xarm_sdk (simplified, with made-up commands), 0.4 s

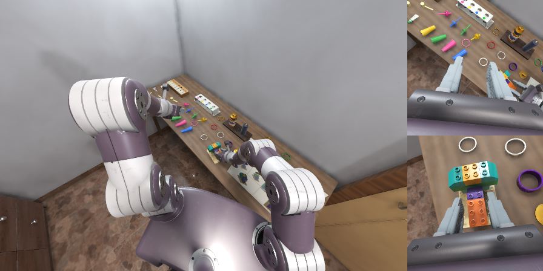R 487 82 85, 48 52 -70, 74 -67 0, 43. L 463 330 419, 71 0 -70, 0 -100 -1, 43. Base. Camera 12 27 907, 56 20 -80, 34 -94 0
right.set_servo_cartesian([486.8, 82.2, 84.7, 179.7, -45.3, 48.1])
right.set_gripper_position(386)
left.set_servo_cartesian([462.8, 329.7, 419.1, -179.6, -45.5, -0.3])
left.set_gripper_position(386)
base.move(0.0, 0.0, 0.0)

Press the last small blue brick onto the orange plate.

right.set_servo_cartesian([491.1, 82.0, 130.9, 179.7, -45.3, 48.0])
right.set_gripper_position(391)
left.set_servo_cartesian([462.4, 329.7, 419.1, -179.5, -45.6, -0.3])
base.move(-0.1, 0.0, 0.0)
